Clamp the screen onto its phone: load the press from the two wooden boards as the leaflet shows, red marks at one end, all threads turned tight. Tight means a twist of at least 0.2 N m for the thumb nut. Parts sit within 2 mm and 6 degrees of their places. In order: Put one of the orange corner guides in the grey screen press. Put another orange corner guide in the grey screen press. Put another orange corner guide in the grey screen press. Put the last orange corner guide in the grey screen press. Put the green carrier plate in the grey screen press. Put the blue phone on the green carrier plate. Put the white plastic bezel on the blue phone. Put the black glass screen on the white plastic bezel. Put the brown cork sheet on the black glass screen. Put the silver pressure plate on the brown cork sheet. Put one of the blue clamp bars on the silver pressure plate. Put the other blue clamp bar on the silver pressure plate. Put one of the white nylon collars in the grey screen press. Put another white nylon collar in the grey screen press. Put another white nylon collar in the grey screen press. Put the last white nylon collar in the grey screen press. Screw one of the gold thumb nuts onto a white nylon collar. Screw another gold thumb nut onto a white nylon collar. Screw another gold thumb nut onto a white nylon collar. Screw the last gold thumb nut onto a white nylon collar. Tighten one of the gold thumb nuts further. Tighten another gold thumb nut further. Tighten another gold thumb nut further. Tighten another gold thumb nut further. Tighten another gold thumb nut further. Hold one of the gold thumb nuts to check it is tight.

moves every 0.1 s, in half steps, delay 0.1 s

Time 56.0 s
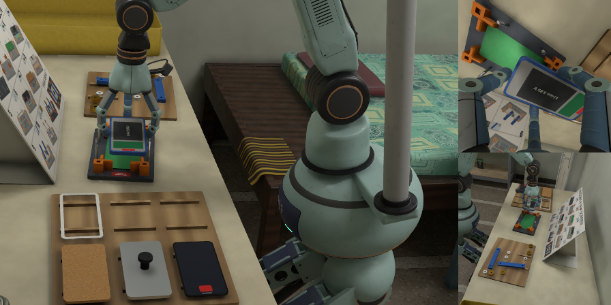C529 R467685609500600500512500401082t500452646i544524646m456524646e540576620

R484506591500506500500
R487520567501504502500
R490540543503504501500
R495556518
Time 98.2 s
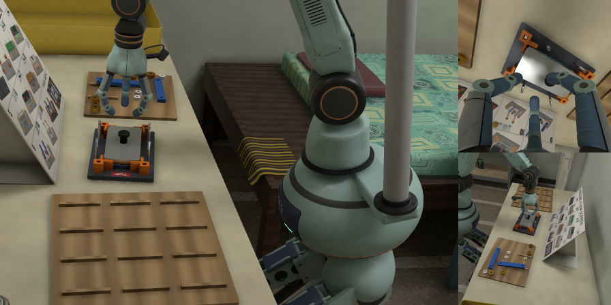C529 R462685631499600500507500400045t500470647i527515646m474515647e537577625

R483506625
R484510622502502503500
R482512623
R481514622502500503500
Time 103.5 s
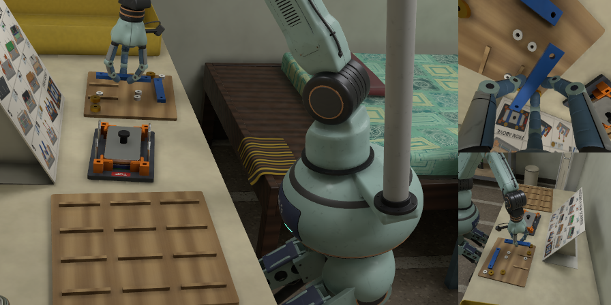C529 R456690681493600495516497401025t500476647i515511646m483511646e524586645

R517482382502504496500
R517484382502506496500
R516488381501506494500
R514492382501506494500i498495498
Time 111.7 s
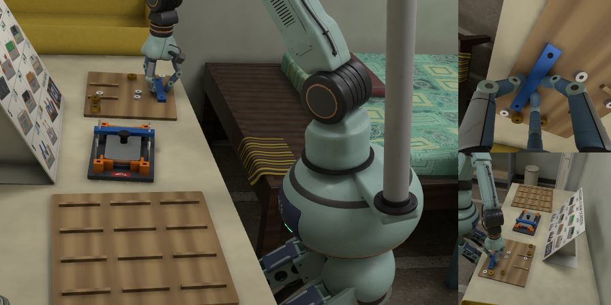C529 R475706708500600500401500485025t500476646i516510646m483511645e523591657

R500486500i498496499m501497500
R499458498i498495499m501496500
R498440489500504500500
R498440475500512500500
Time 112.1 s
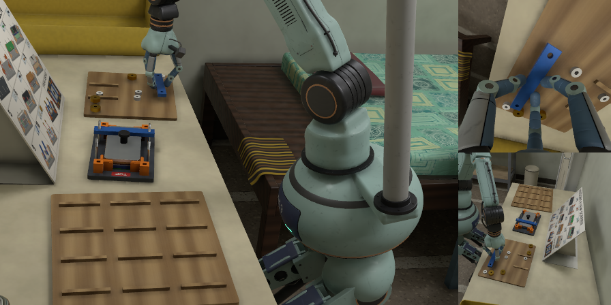C529 R475700707500600500401500485025t500476647i515510646m483511646e525589656

R494454448500526500500
R491466419500540500500
R490474396500550500500i499495498m500497499
R488476383498556501500
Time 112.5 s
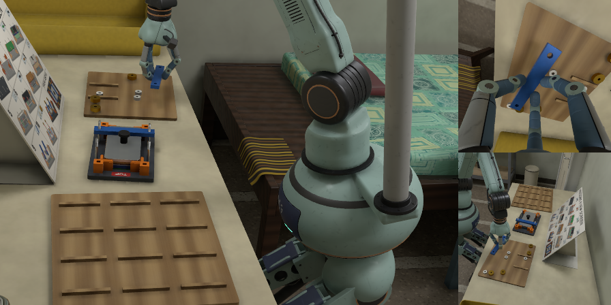C529 R474691694500600501400500509025t500476647i515510646m483510646e530583647

R487478378497558499500
R487482378497560499500
R488486375498560501500
R487490374498560501500
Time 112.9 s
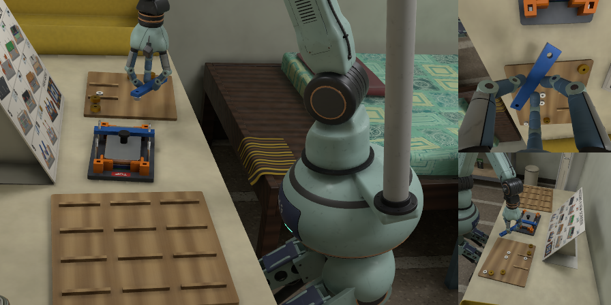C529 R471686667500600501414500551025t500476647i516510646m483510646e536578635

R486492372498562501500
R486496372496562501500
R486498372496562501500
R486498372498562501500
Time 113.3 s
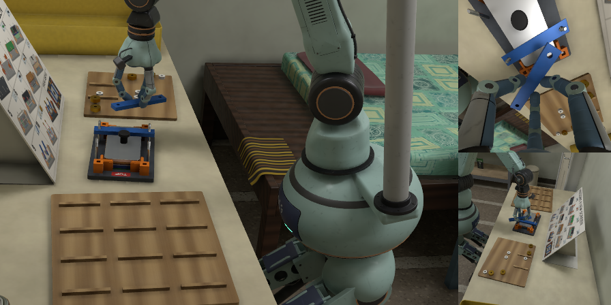C529 R468685639500600501446499584025t500476647i516510646m483510646e540575627

R487500381498558501500
R488504397496550501500
R491514419496540501500i500496499m500496499
R495528450498524501500
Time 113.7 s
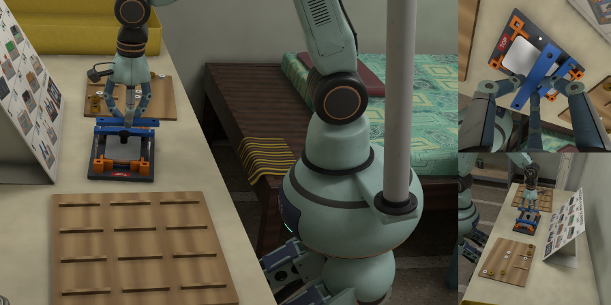C529 R466686615500600501484499599025t500476647i516509646m483510646e539576622

R498530475498512501500
R499516491
hold
hold
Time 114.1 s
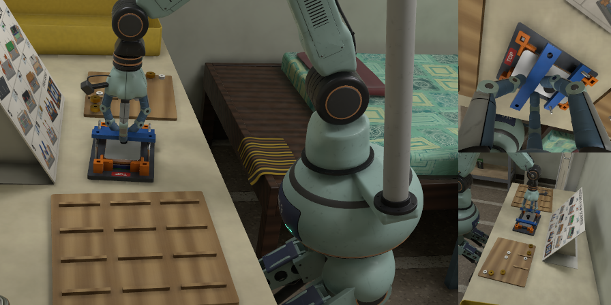C529 R465690610500600500492500600025t500476647i516510646m483510646e536578620

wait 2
R498502501
R497502502500502500500
R497504502
R500506500
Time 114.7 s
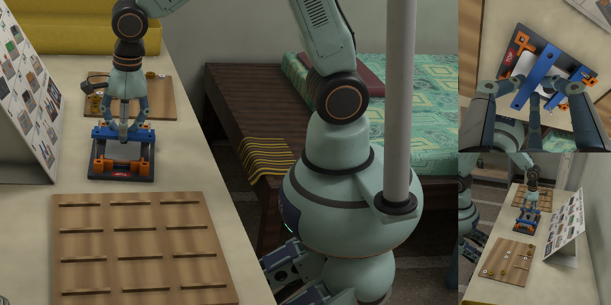C529 R465690611500600500493500600025t500476647i516510646m483510646e535578620

R500510500
R500516500
R500518500
R499518498
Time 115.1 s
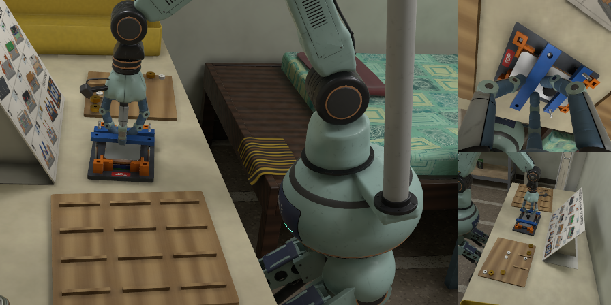C529 R465693611500600500493500600025t500476647i516510646m483510646e534579620

R500518500
R500518500
R500514500
R500510500
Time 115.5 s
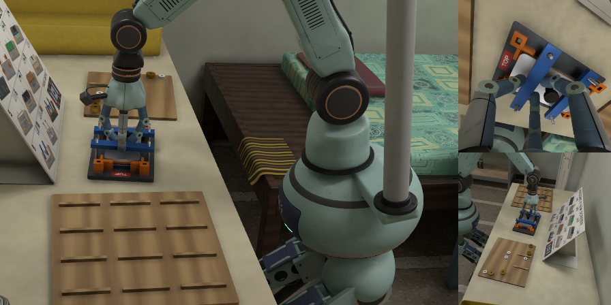C529 R465697611500600500493500600025t500476647i516510646m483510646e532580619

R500506500
hold
hold
R500470500
